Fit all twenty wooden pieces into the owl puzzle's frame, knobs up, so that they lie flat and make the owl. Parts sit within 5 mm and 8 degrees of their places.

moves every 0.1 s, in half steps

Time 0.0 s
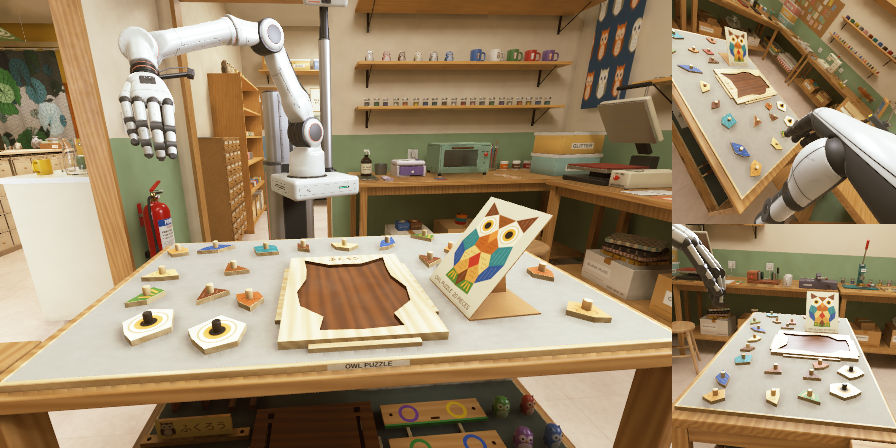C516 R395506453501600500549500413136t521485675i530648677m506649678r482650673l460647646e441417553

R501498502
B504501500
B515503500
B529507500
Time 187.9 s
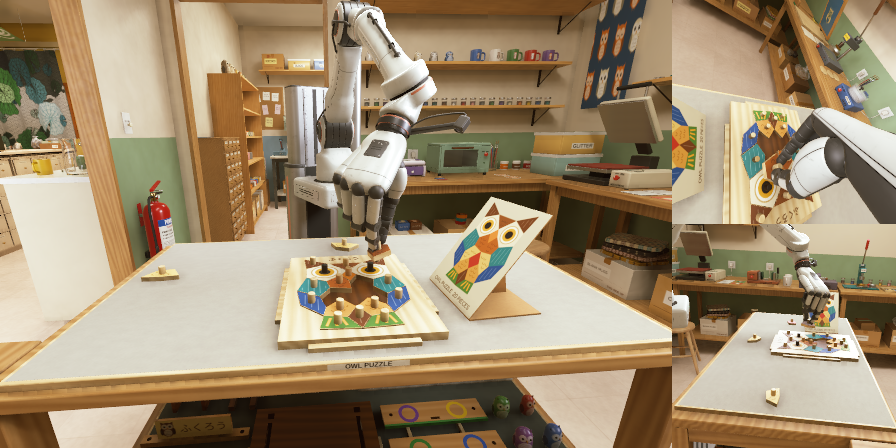C516 R520546392498598518443514419001t522549677i523578679m509563591r486560582l469558574e513426494

R455536476501538502500
R472532485501524502500
R486526492
R494516499499502503500
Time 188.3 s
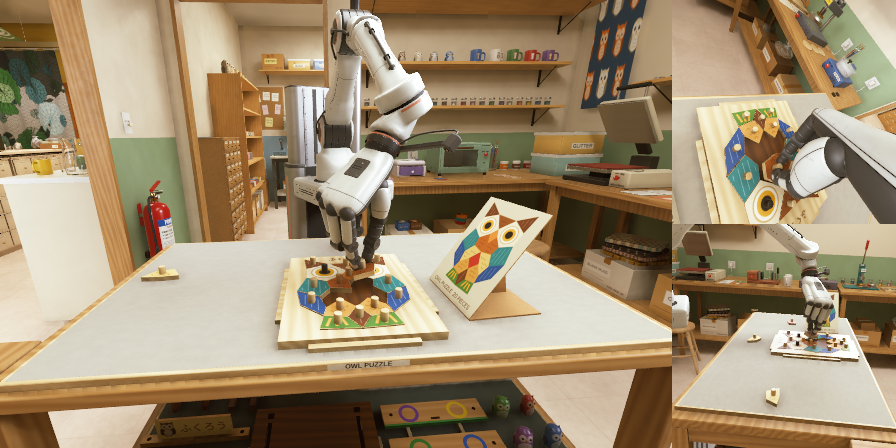C516 R512554387503598519425515436001t522549677i523578679m509563591r486560582l469558574e513433487

hold
hold
hold
hold
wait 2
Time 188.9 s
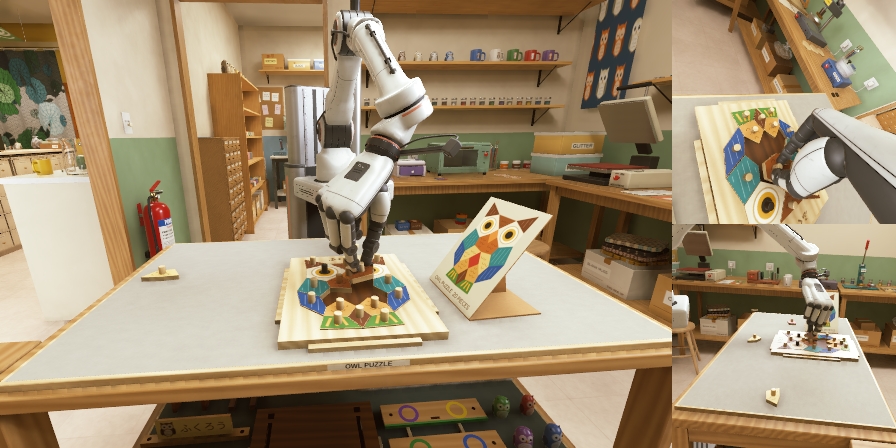C516 R511555387502598519425514436001t522549677i523578679m509563591r486560582l469558574e513433486

R501504502500498500500
R504508502500496500500
R504508502
R501506502
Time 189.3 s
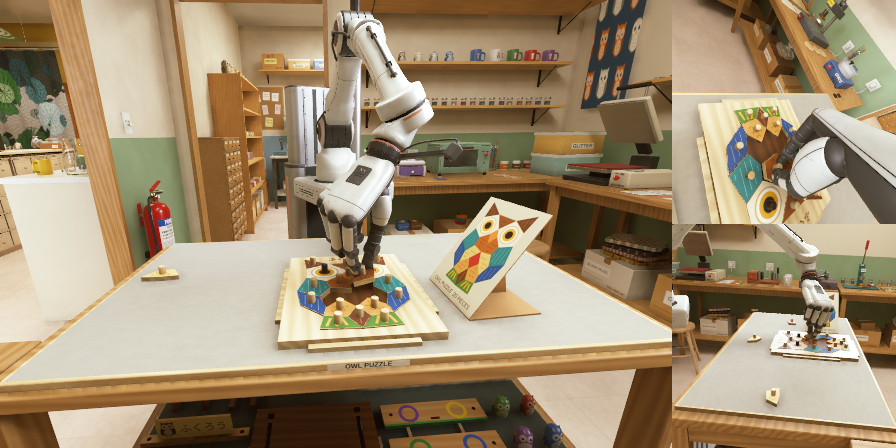C516 R512556387502598519426514434001t522549677i523578679m509563591r486560582l469558574e513434486

R498506501
R498506501
R497504502
hold
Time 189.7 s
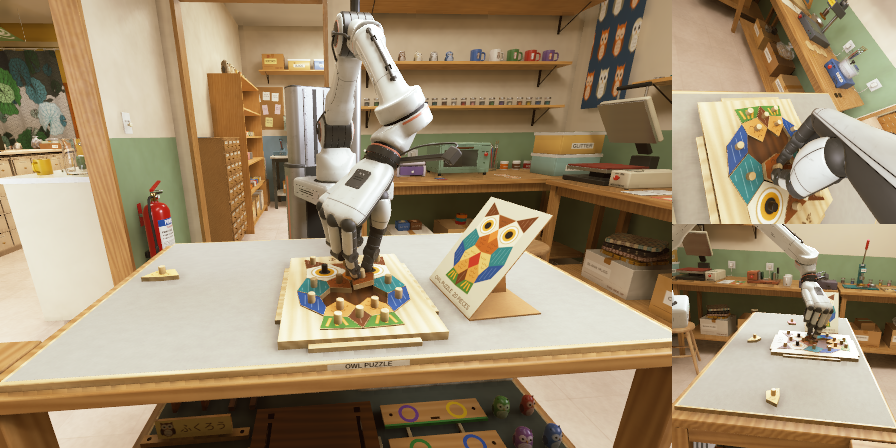C516 R512558387502598519426514434001t522549677i523578679m509563591r486560582l469558574e513434485

R496498505499500503500
R498498504499500506500
R503500505495500510500t501508498i502491497
R508504505493500516500
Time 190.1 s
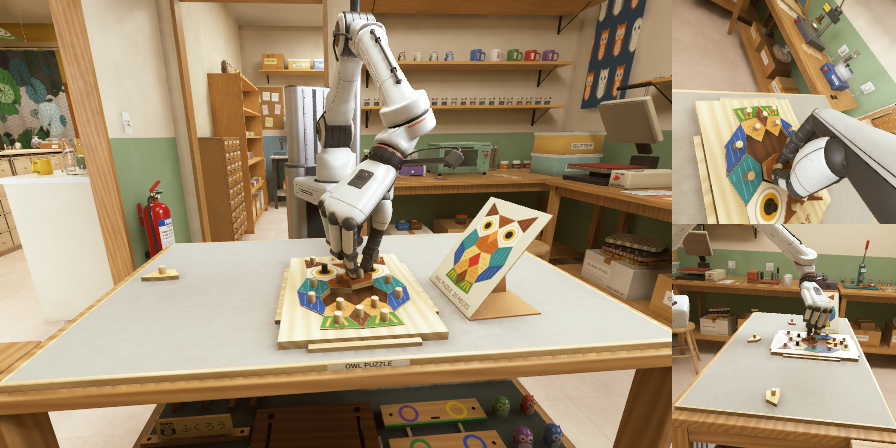C516 R511558387498598517426510434001t522549677i523578679m509563591r486560582l469558574e514434486

R510506505494500518500
R508508505495500515500
R506506506496500509500
R501504506
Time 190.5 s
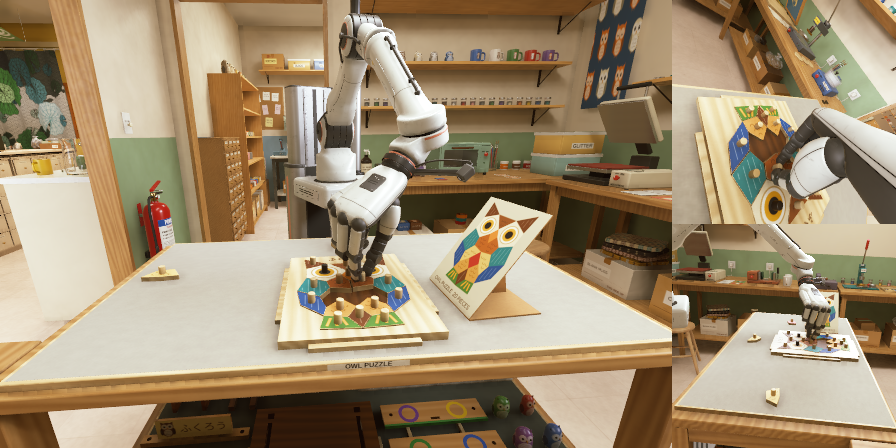C516 R512560388487598514425500434001t522549677i524578679m509563591r486560582l469558574e518436485

hold
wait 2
Rt500504499i500495499
R501500502t500499500i500499500
Ri500501500
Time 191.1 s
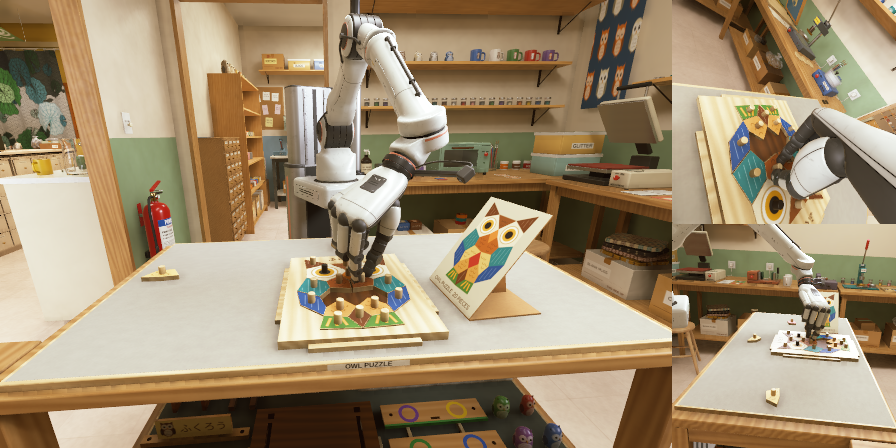C516 R512560388487598514425500434002t522548677i523579679m509563591r486560582l469558574e518436485

Rt500498500i500501500
R499498503t500498500i500502500
R499494503t500497500i500503500
R498482501t500493500i498516500m500500503r500498503l501498503
R494468501499504498500t500488500i498520500r500496505l500498505
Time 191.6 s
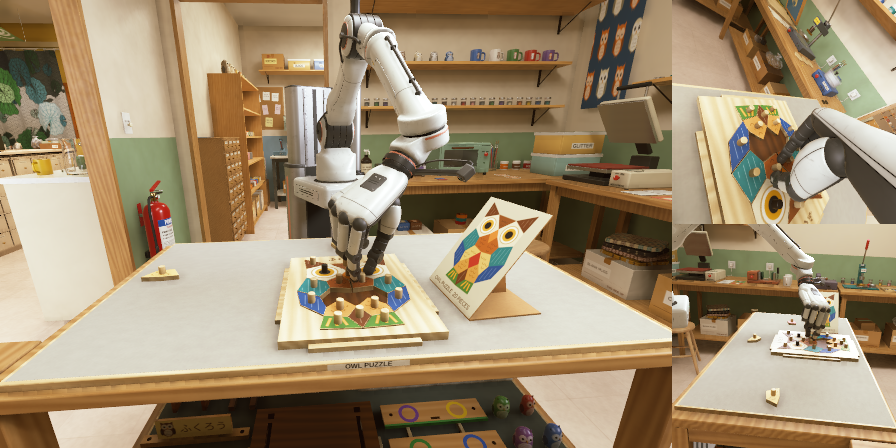C516 R512559388487598514425500434009t521544677i523585679m509563592r486559582l469558575e518436485

R471458506499518498500t500487500i498516499m500496507r500498509
R444460511496532498500t500492500i500506499m500499506
R412476514496542498500t500499500i500500499r500501505l501500502
R391490518496546498500m500500503r500500503l501500502
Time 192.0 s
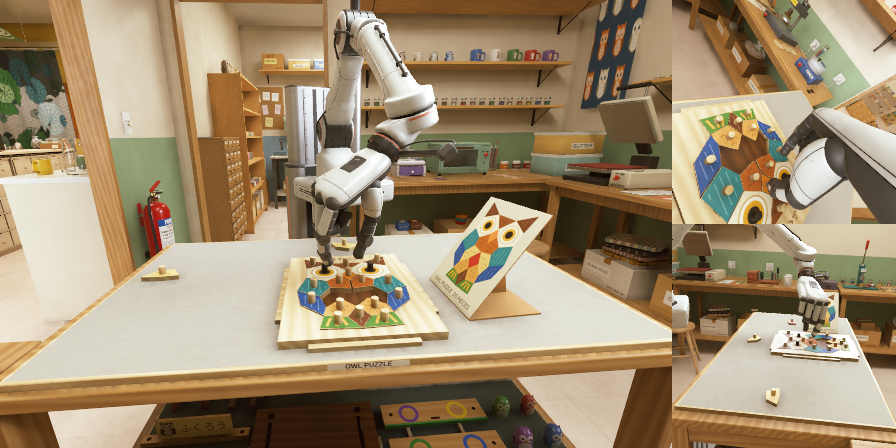C516 R502552390492599513413500451027t521532677i522600678m509562599r486557591l469556579e514433487

R383498520496550498500m499500503l501500502
R383498520494550499500m499500503r500500502l500500502
R383500520496550500500m500500503r500500501l500500502
R384500522496550500500m500500503l500500503
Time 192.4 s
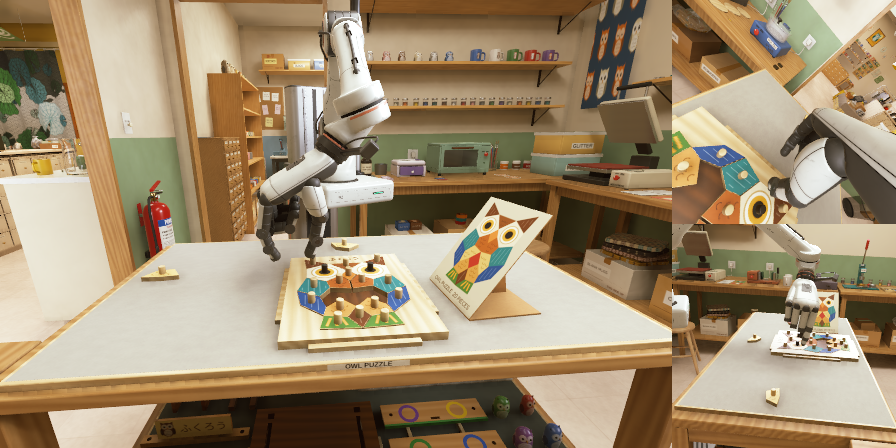C516 R480551393498599511402500482025t522533677i522600678m509561602r486557594l469556582e504434484

R384500522495552503500m500501503
R384498522495552503500l501499502
R386498521495550503500
R387500523495550503500
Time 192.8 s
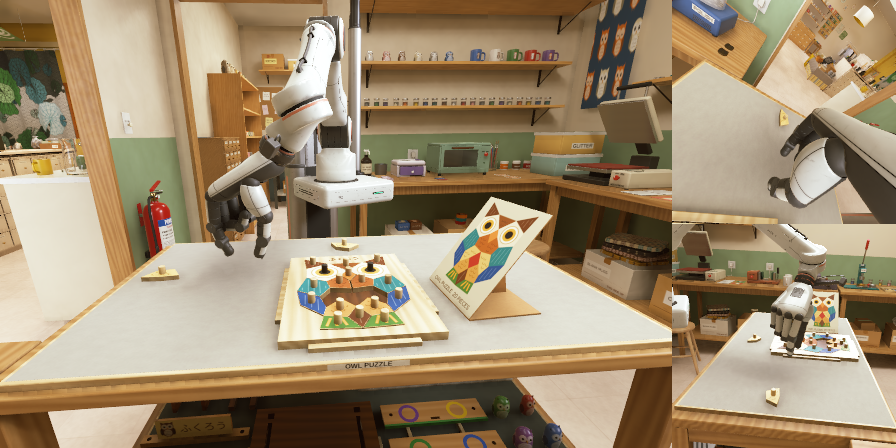C516 R455551397502600507402500521026t522534677i522600678m509562605r486557594l470556585e493439480

R387500523496550505500
R387500523496550505500
R395498520496546505500
R406498518496542505500
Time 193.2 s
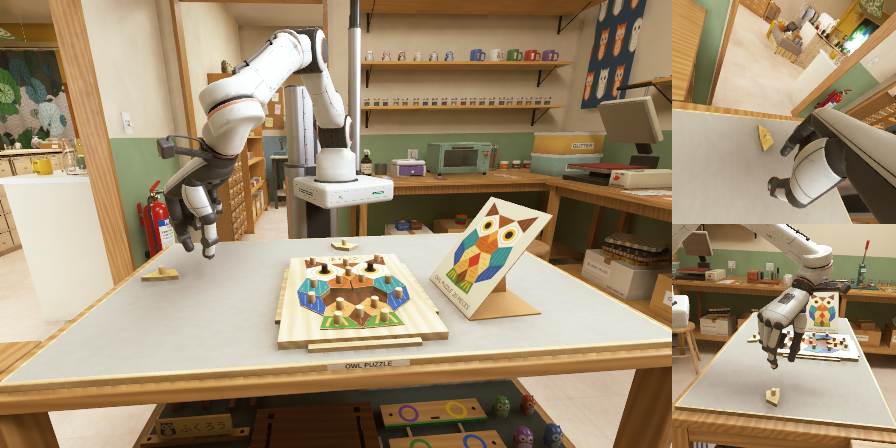C516 R431552401502600503417500555026t522534677i522600678m509562605r486557594l470555585e481448476

R423498517498534504500
R437500516498528504500
R457504510498520504500
R474508507499514503500
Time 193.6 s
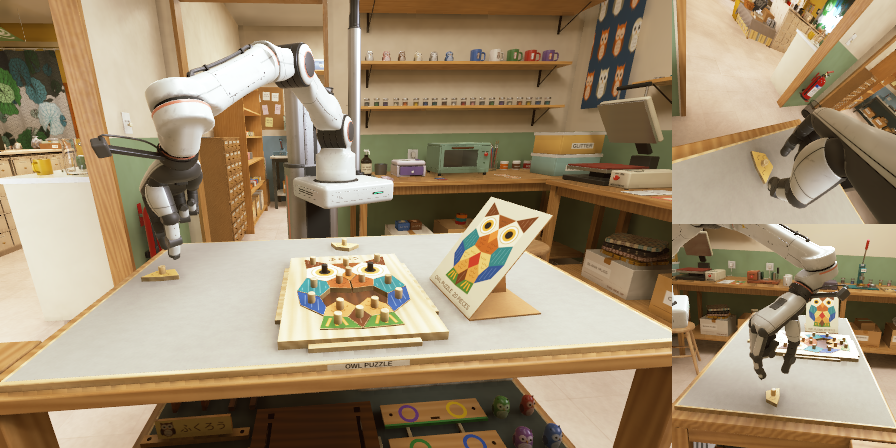C516 R414552403500600501434500575026t522534677i522600678m509562605r486557594l470555585e473456474

R486506504
R495500503498502501500
R499498503
hold
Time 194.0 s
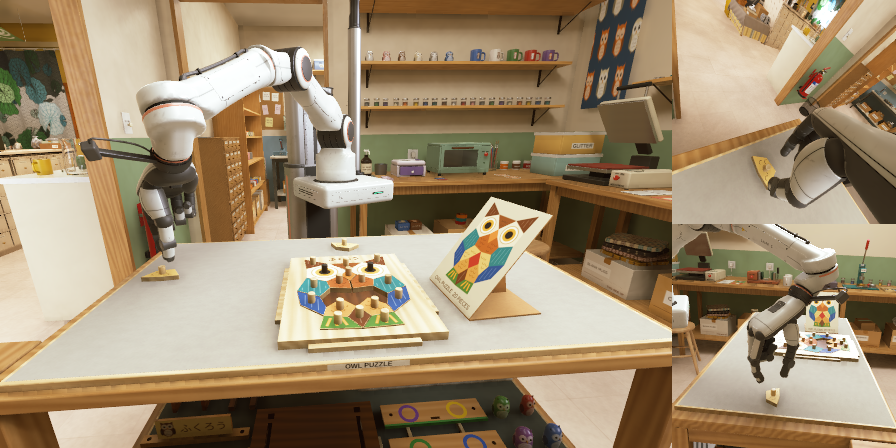C516 R412553404500600500437500577026t522534677i522600678m509562605r486557594l470555585e471457473

hold
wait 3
R504498502
hold
hold
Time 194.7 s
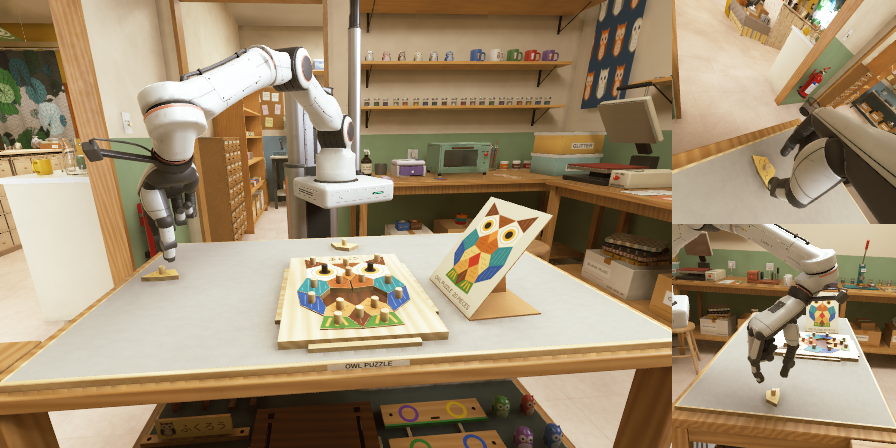C516 R412553404499600500436500577026t522534677i522600678m509562605r486557594l470555585e472457473

hold
R496506500t500505500i500495500
R490516499
R490526499502500499500t500505500i500495500
R493526500t500504500i500494500
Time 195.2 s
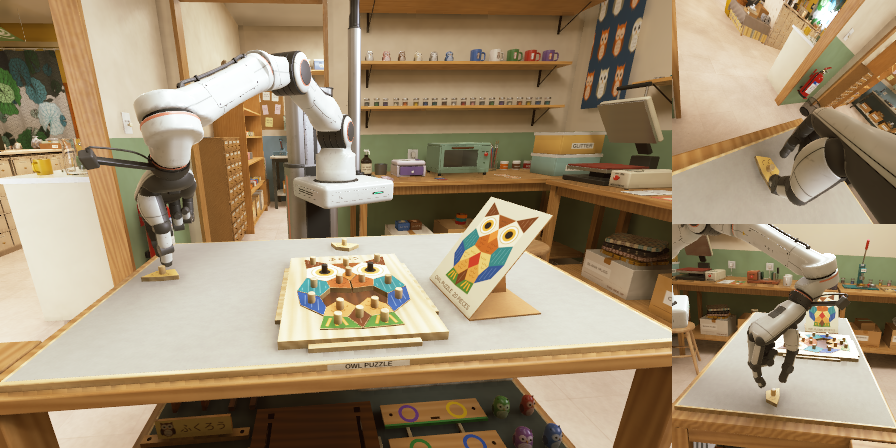C516 R411556403500600500437499577019t522538677i522596678m509562605r486557594l470555585e471461472

R494522501t500504500i500494500
R497516502t500504500i500494500
R499510503t499504500i500494500
R501504502t499504500i500494500
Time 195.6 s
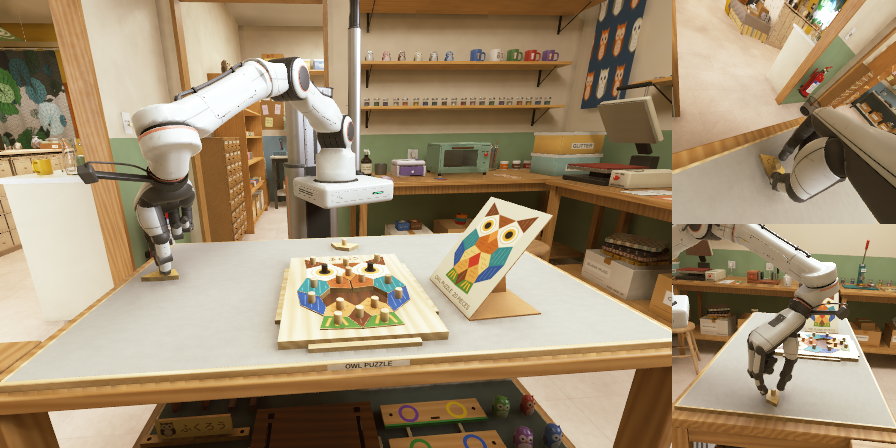C516 R410561403500600501436499577010t522543677i522588679m509562605r486557594l470555585e470464471

Rt500505500i501494500
R501498502t500505500i501494500
Rt500505500i501494500
Rt500505500i500494500
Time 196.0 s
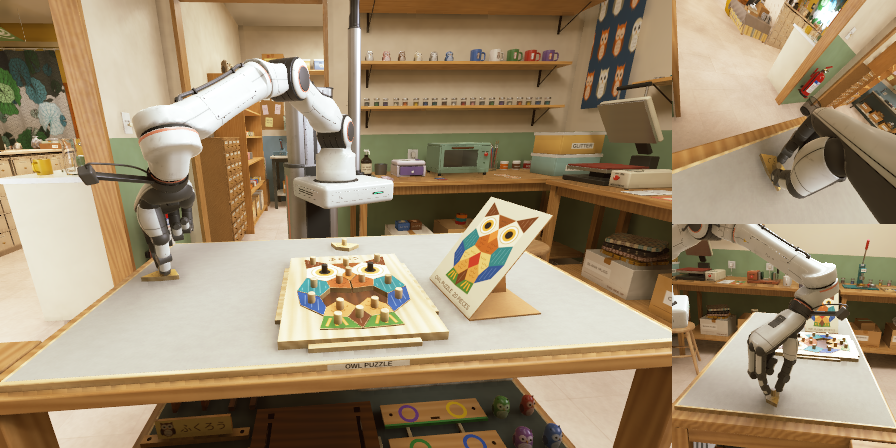C516 R410561403500600501436499577001t521549677i523581679m509562605r486557594l470555585e470464471

Rt500501499i500497499
Rt501505498i501494497m500500498r500500498l500500498
Rt500507498i501493497m500499495r500500496l501500496
Rr500500496
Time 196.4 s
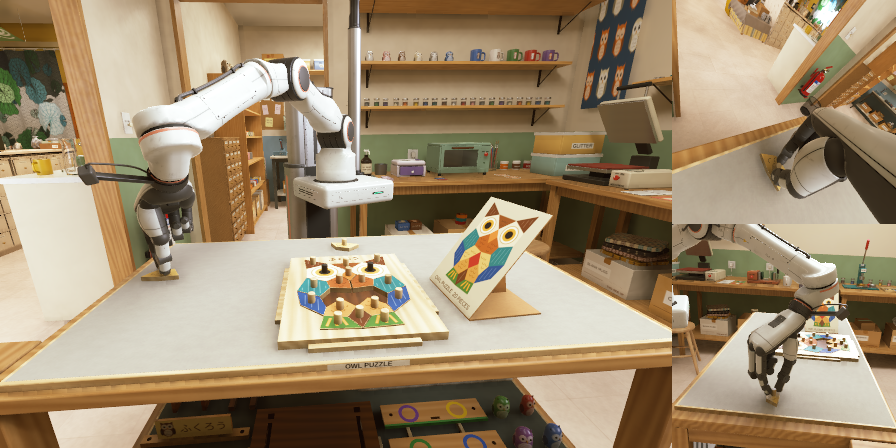C516 R410561403500600501436499577000t521549677i523579678m509562603r486557592l470555583e470464471

R501494502t500507498m500500495r500500496l501501496
R501482502500498500500m500500495r500500496l501501496
R504468500500496500500r500500496
R521452496502490499500m500500496r500501496l500501497
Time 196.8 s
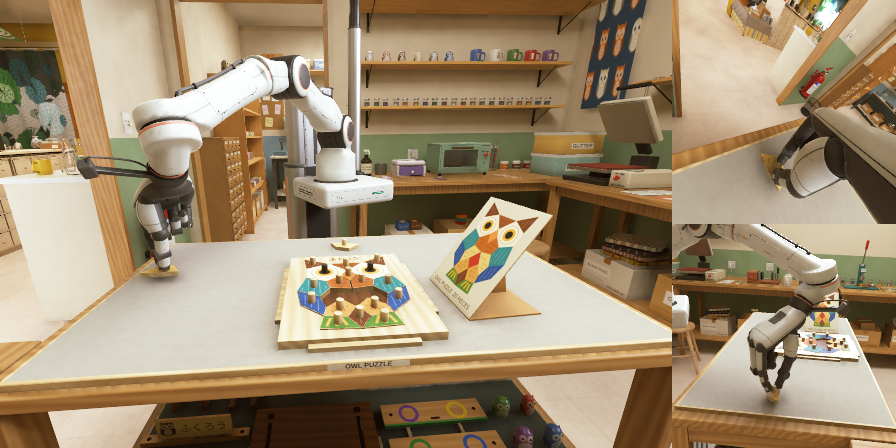C516 R410559403500600501436499577000t521550676i523579678m509562598r486557587l471556578e470462472

R543446490503484498500m500500496r500501496l500501497
R573454478503478498500
R595472472505476497500m500501497r499502498l500501498
R608486469505474497500
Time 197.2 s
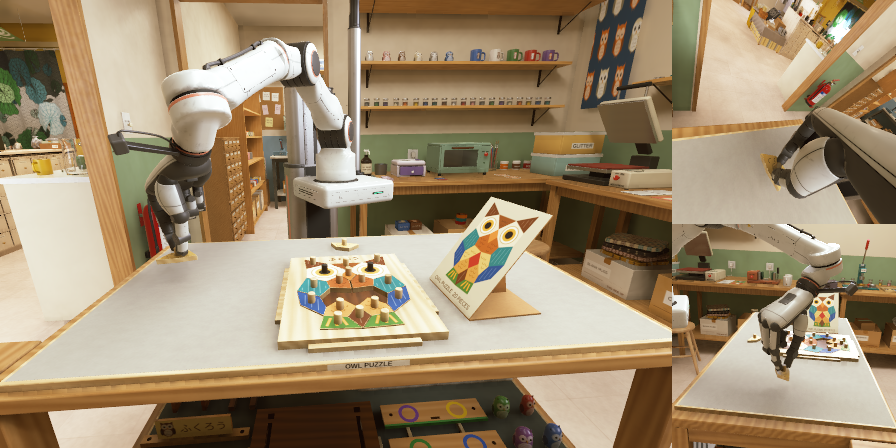C516 R422550399501600503426499567000t521550676i523579678m509562594r487558583l470557575e478454473

R609494468503474498500
R610498469503474498500r500502499
R608500469505474497500
R608498469505474497500
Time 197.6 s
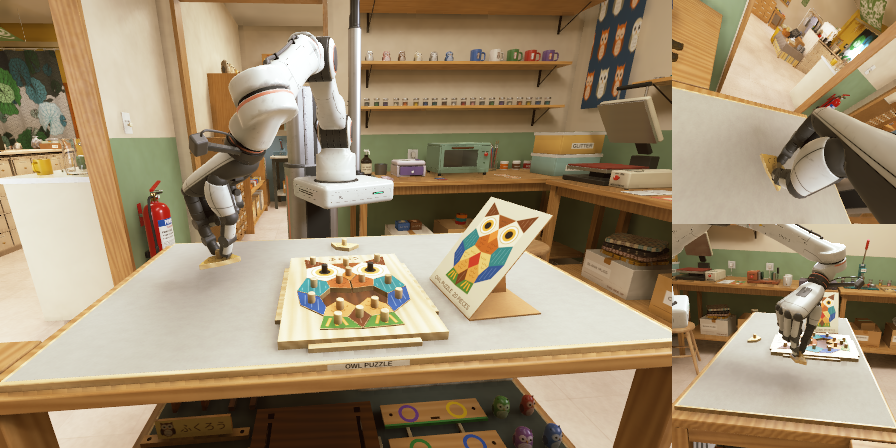C516 R448549391502600508413498549000t521550676i523579678m509563592r486560582l469558574e490452471

R610498469503474498500
R610498469503474498500
R608498469503474498500
R608498469503474498500
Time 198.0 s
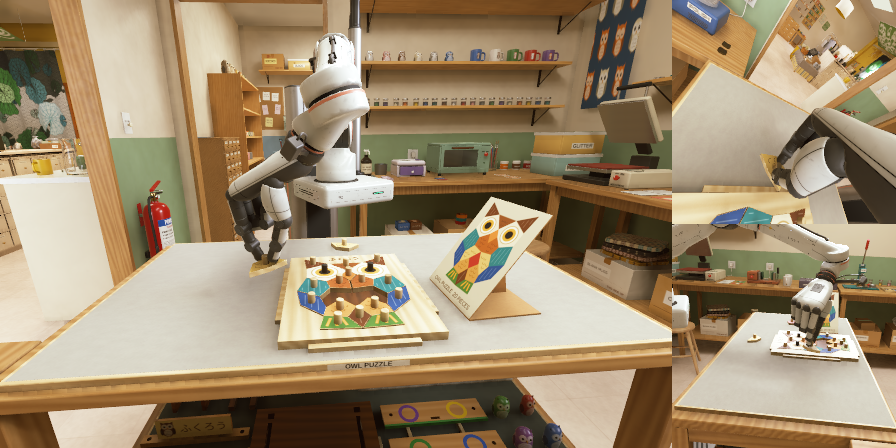C516 R472549384500599512405497531000t521550676i523579678m509563592r486560582l469558574e502454470

R606498470503476498500
R598498472503478498500
R586500475503480498500
R570508480503482498500
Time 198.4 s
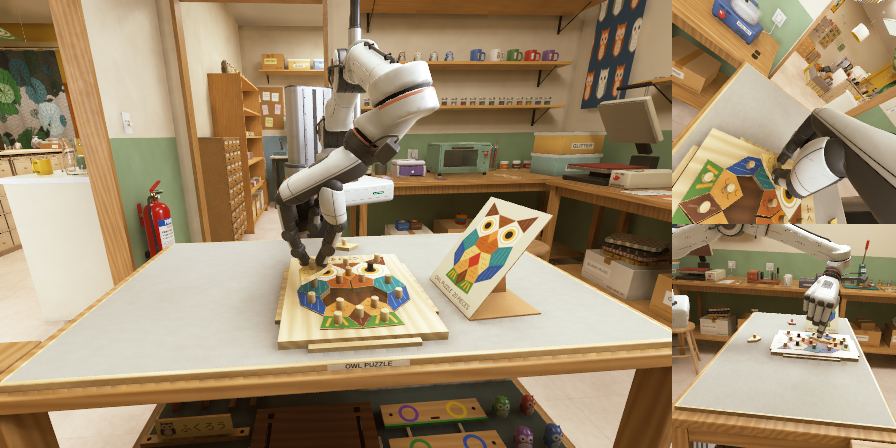C516 R493549378499599515401496514000t521550676i523579678m509563592r486560582l469558574e512461468

R553516486502486499500
R526520493499492498500
R509520499499496498500
R498512501
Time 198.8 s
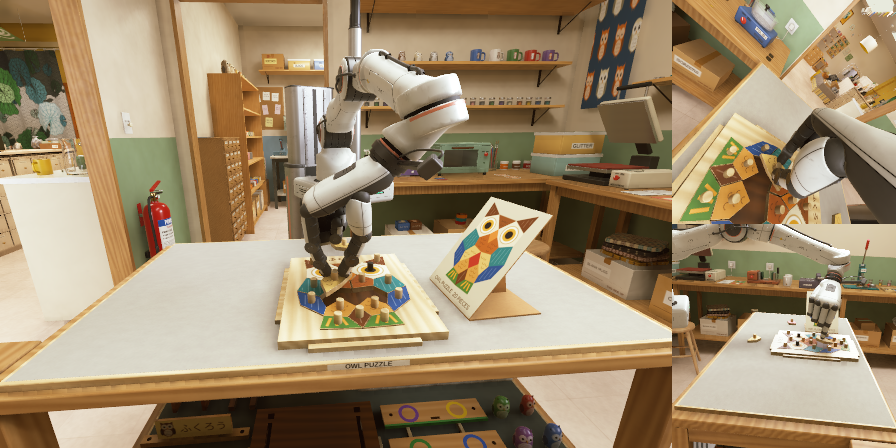C516 R500553376498599516400496507000t521550676i523579678m509563592r486560582l469558574e516465467

R498504501
hold
hold
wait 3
R498498501
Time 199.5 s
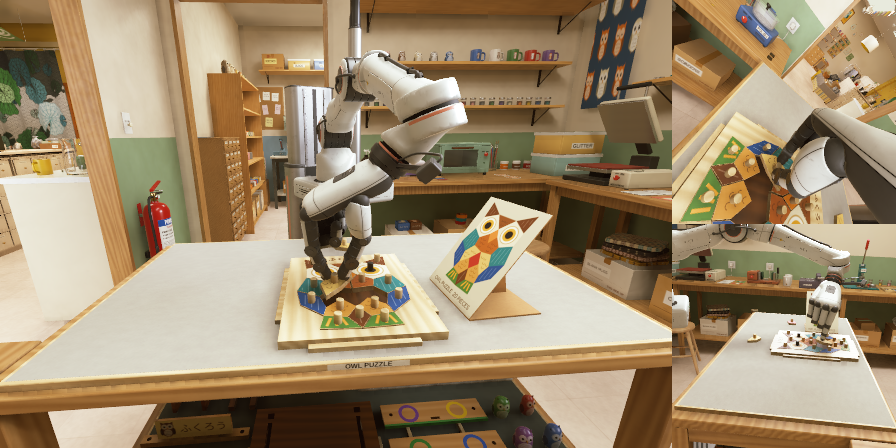C516 R500554376498599516400497507000t521550676i523579678m509563592r486560582l469558574e516465467

hold
hold
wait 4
R499502503499500498500
R501506502
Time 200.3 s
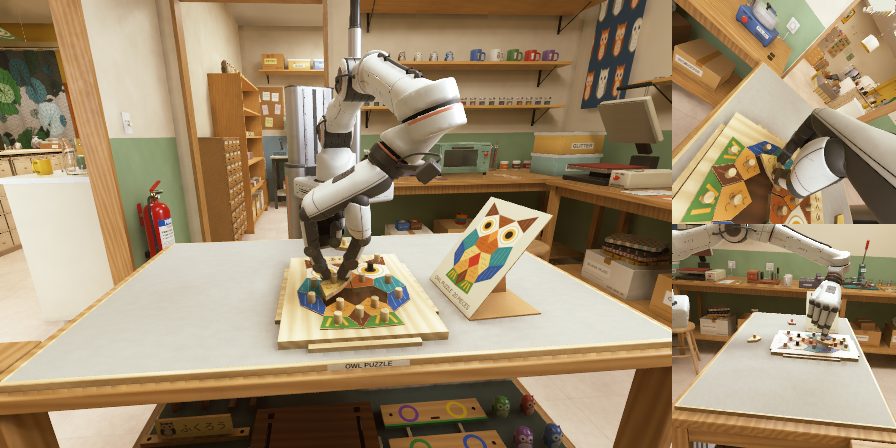C516 R500554376498599516400497507000t521550676i523579678m509563592r486560582l469558574e515465466

R501508502501500497500
R501508502
R499506503
R499504503
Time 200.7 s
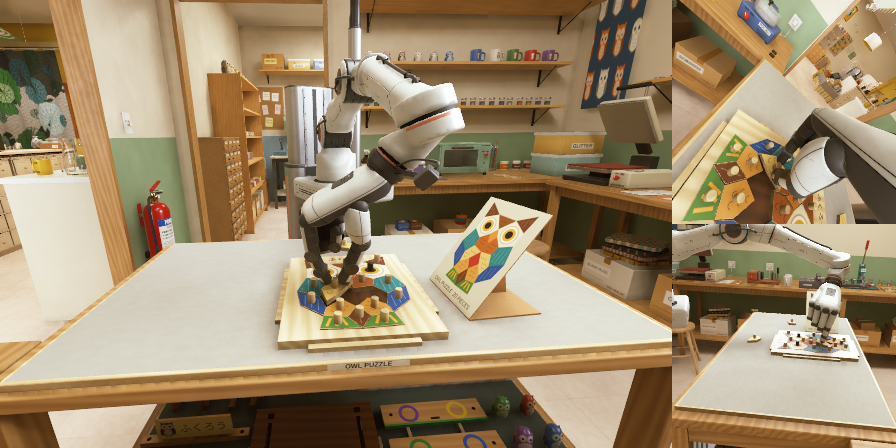C516 R500556376500599516400498507000t521550676i523579678m509563592r486560582l469558574e515466466

R499502498
R500500496
R498500497496500500500
R497500499493500500500
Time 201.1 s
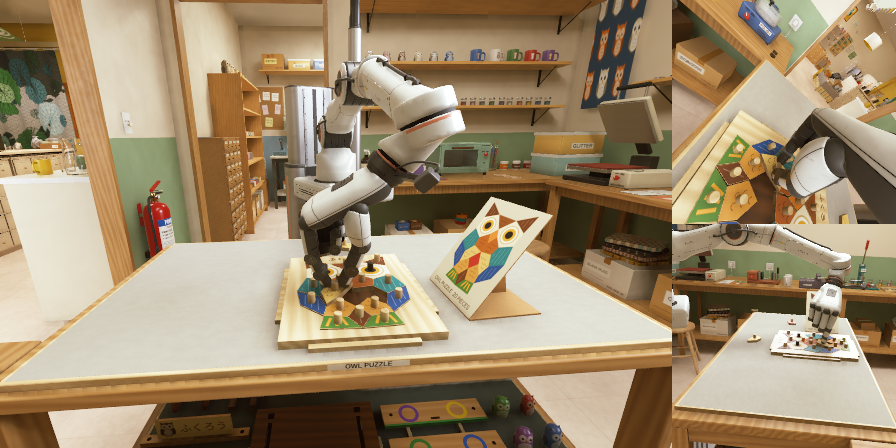C516 R500557375499599515400498507000t521550676i523579678m509563592r486560582l469558574e515467466

R499500506487500498500
R500502507482500497500
R499506510482500497500
R499508510486500500500
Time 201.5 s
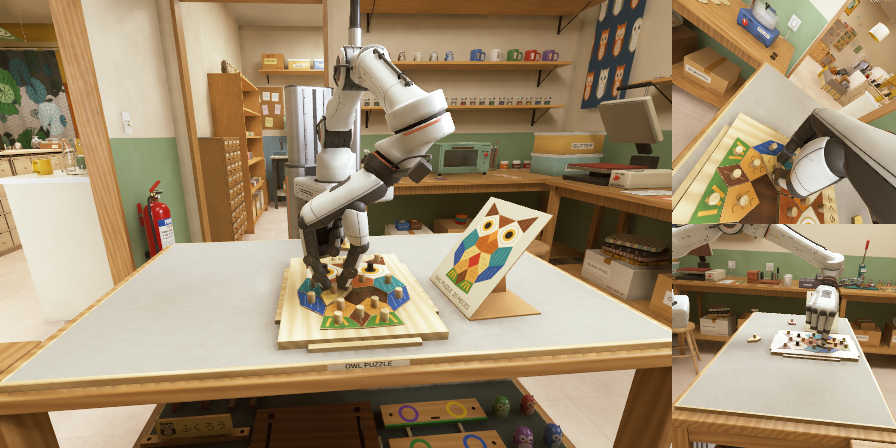C516 R500559375501600504400501507000t521550676i523579678m509563592r486560582l469558574e515457470

R499506510491500501500
R498502508
hold
hold
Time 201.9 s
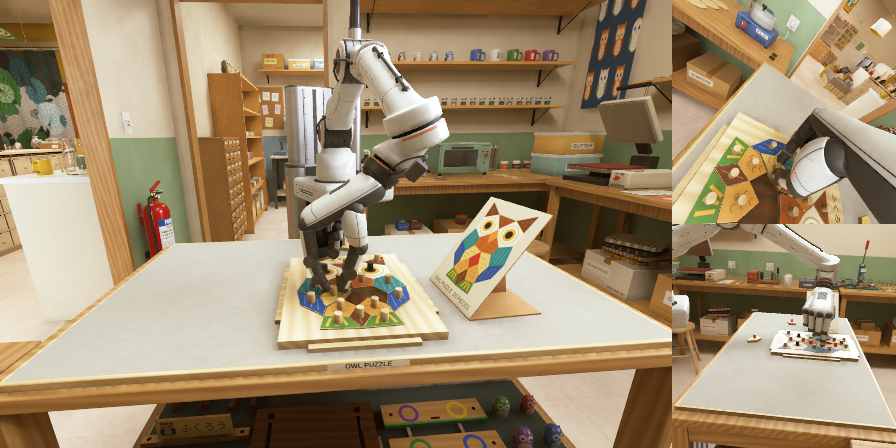C516 R499560376501600500400501507000t521550676i523579678m509563592r486560582l469558574e514454471

hold
Rt500503499i500497499
R499500503t500499500i500499500
Ri500501500
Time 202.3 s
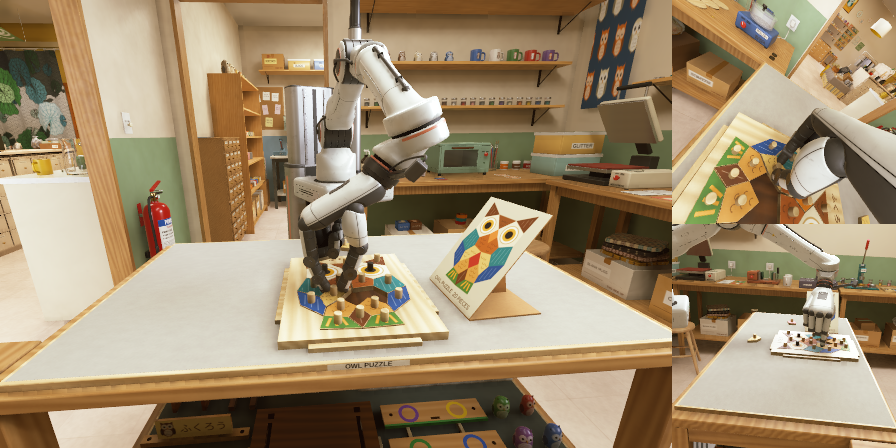C516 R499560376501600500400501507001t521549676i523580678m509563592r486560582l469558574e514454471

Rt500499500i500502500
Rt500498500i499503500
R501494502t500497500i499503500
R501482502499502498500t501492500i499510500m500498504r500498504l500498503
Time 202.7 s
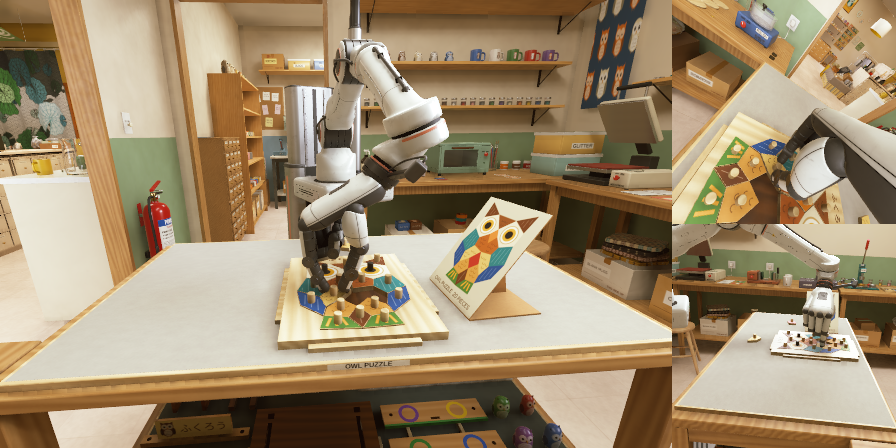C516 R499560376501600501400501507004t521546677i522582678m509563592r486560582l469558574e514454471

R500468504500506500500t501488500i499515500m500498506r500497505l500498505
R501462521502524499500t500488500i499515500m500498506r500499504
R504464540504544500500t500494500m500498505r500500503
R505476561506558499500m500499505r500500503l501500502
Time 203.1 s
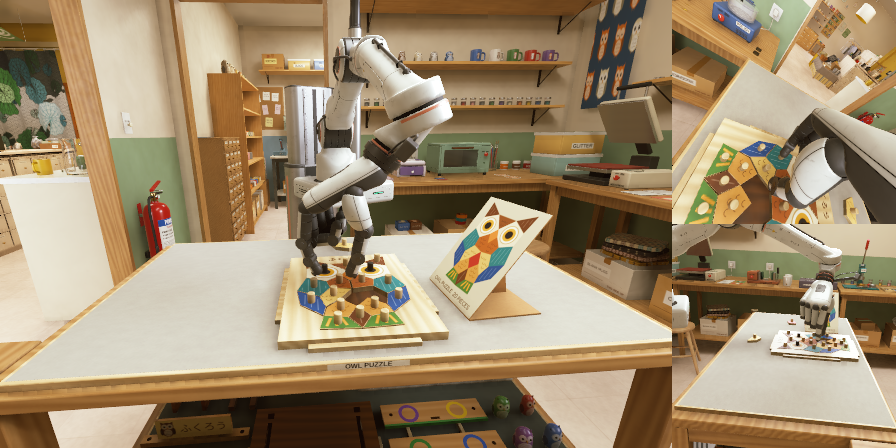C516 R500553380501600501403501525024t521534677i521598678m509560599r486558587l469556579e514453472

R506490578506568499500m500500503l501500502
R506496590508574497500m500501503r500500503l500500502
R507498592509574495500r500500503l500500502
R507500592509574495500m500501502l500500502
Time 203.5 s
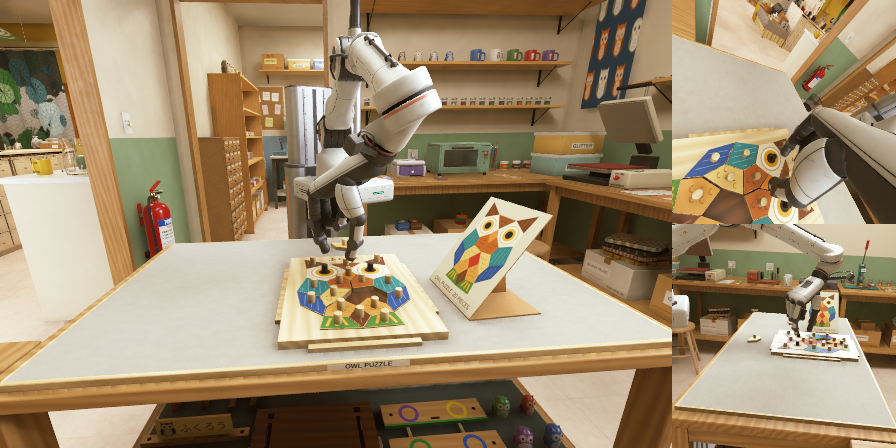C516 R502551398505600503428501570024t521534677i521599678m509560603r486558591l469556581e511451472

R507500592507574493500m499501502r500500503l501500502
R505500591507574493500r500499502l501500502
R506498593506574491500m500501501
R506498593505574492500m500501501l500499501
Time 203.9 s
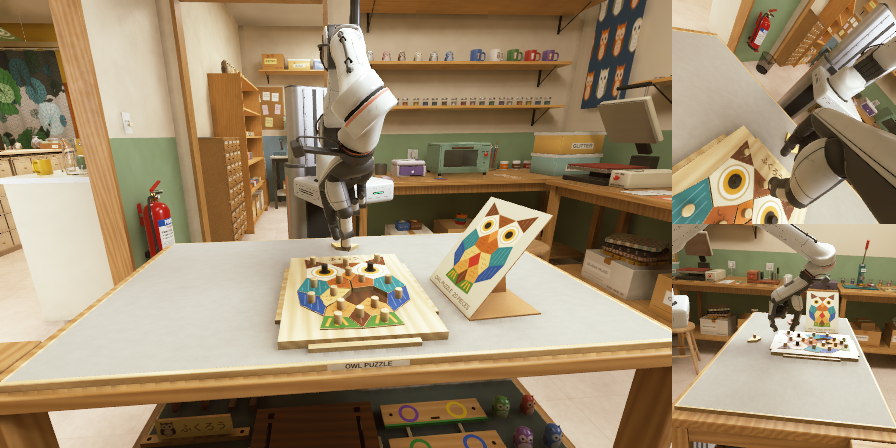C516 R504552417510599502476501597025t521534677i521600678m509561605r486557594l470556584e504442477

R506498593504572491500
R505498588504568491500
R504498580502562492500
R504498568502554492500
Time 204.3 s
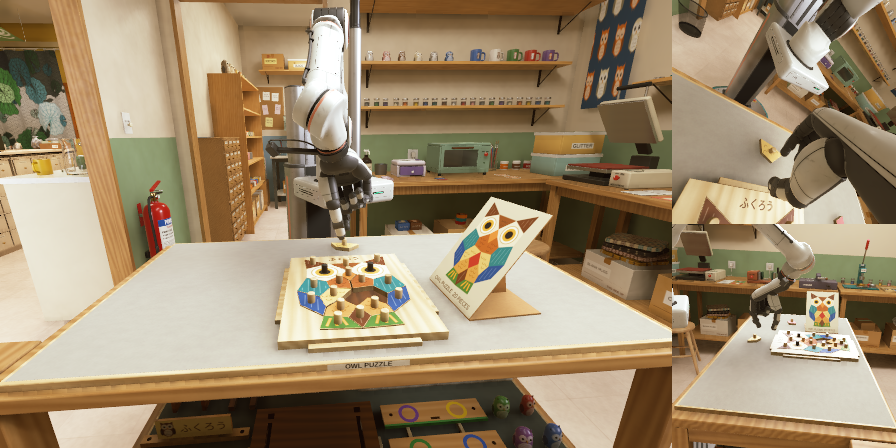C516 R505552435514599496526500597025t521534677i521600678m509562605r486557594l469555584e497430489

R504500556500544493500
R503504538500530496500
R501506525501520497500
R501504513501512497500
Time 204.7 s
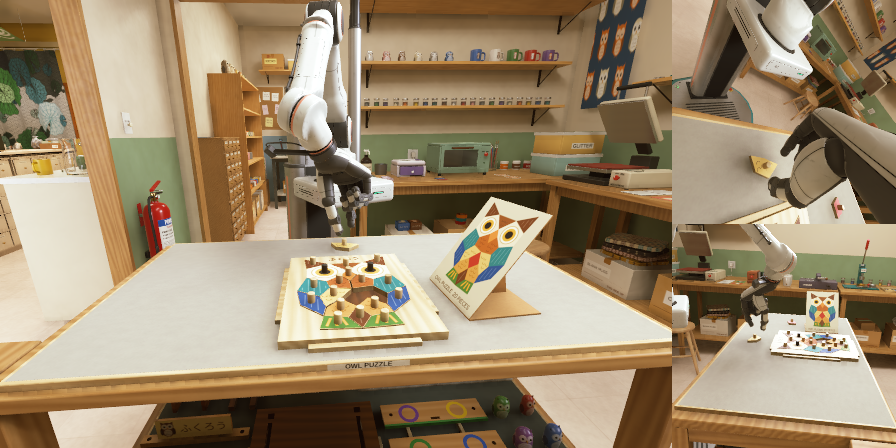C516 R506553443516598492549500587025t521534677i521600678m509562605r486557594l469555584e493424496

hold
R499500503
hold
hold
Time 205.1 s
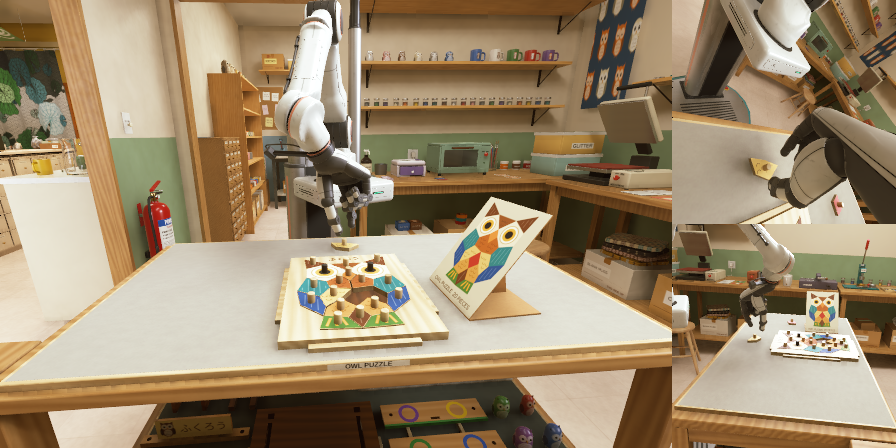C516 R506553444516598491551499586025t521534677i521600678m509562605r486557594l469555584e493424496

hold
R499510506t500505500i500494500
R498520508
R499526510501500502500i500494500
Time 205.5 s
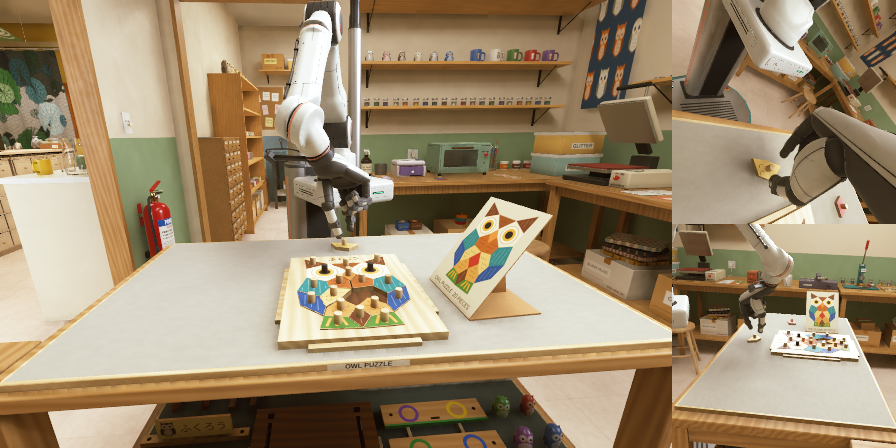C516 R506556445516598492551499586018t521538677i522595678m509562605r486557594l469555584e493425495

R500526507t500504500i500494500
R500524504500498500500i500494500
R499518503t500504500i500493500
R501510502t500504500i501493500
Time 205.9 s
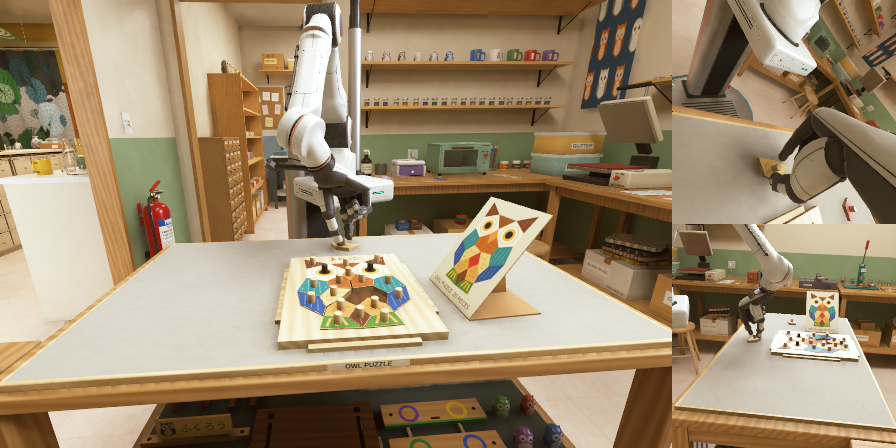C516 R506561445516598492550499586011t522542677i522587679m509562606r486557594l469555584e493427493

R501504502t500504500i501493500
Rt500504500i501493500
Rt499504500i500493500
Rt499504500i500493500
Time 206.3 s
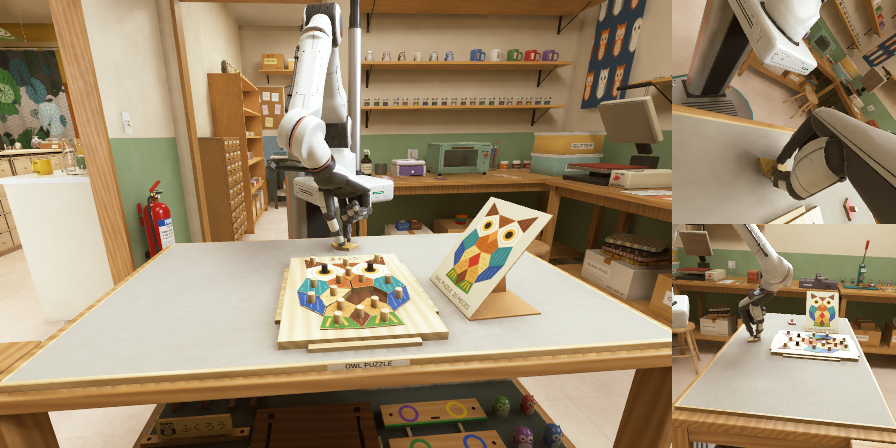C516 R506561445516598492550499586002t521547677i523579679m509562606r486557594l469555584e493427492

Rt500505500i501494499
R499500503t501503499i501495498m500500499
Rt501506498i501492497m500500495r500500496l501501497
Ri501493497l501501496
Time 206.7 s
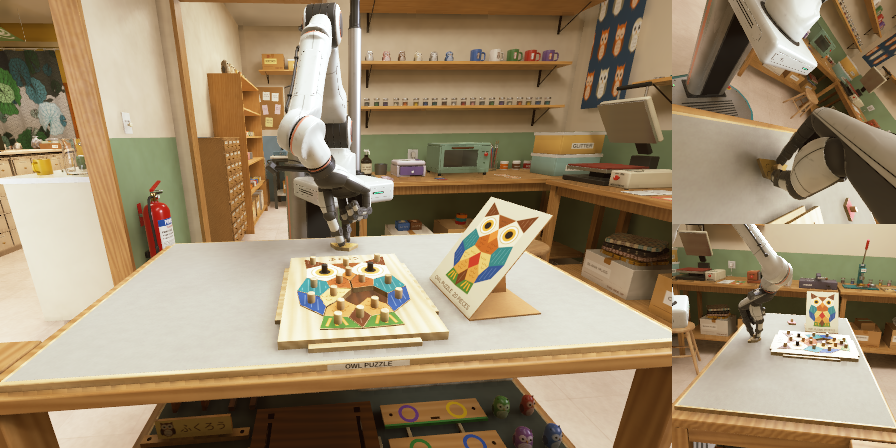C516 R506561445516598492550499586001t521547677i523577679m509562602r486557591l470556583e493427492

Rt501508498i501492498m500500495r500500496
R501496502m500500496r500500496l501501496
R500486500500496500500m500500496r499500496
R499476498500488500500m500500496r499501496l500501497
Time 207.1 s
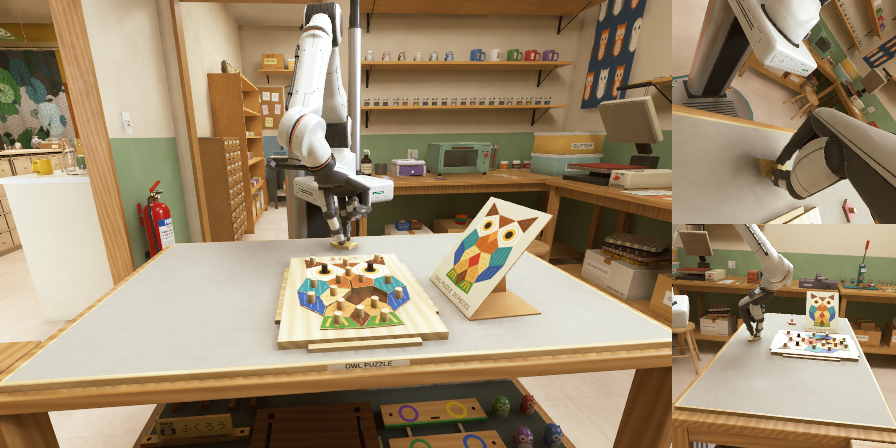C516 R506560445516598492549499587001t521548677i523577679m509562598r486557587l470557578e493427493

R500466493497474499500m500500496r500501496l500501497
R503460482497460499500m500500496l500501497
R504460465499446498500m500501497r500501497
R508468448499438498500
